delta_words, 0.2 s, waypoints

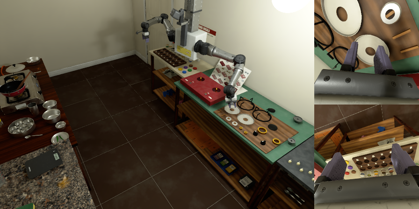R -148 1027 2515, 0 100 0, -41 0 91, 94. L 678 1248 1513, 35 93 -12, -88 37 31, 36. Base. Camera 2165, -1 63 78, 100 1 0

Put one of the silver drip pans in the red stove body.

R left 1 up 1 away 1 L left 1 down 1 away 2 tipaway 0 B504524500
